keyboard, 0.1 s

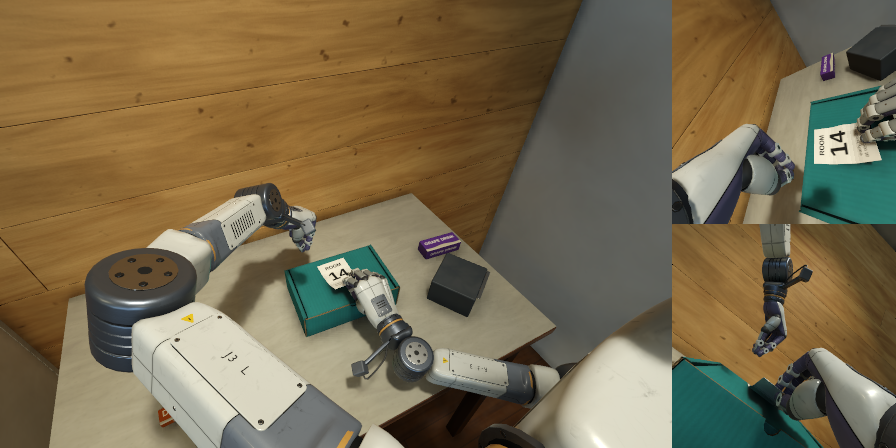R 34 638 508, -40 47 79, -26 -88 40, 0, tips 15 41 124, 22 53 125, 4 52 126, -12 47 121, -27 49 110. L -77 590 586, 0 100 0, -54 0 -84, 0, tips 14 -41 124, 21 -51 126, 4 -50 125, -12 -51 122, -27 -53 109. Base. Camera 743, 0 66 75, 100 0 0

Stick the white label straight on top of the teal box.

L> d14 f7 s1
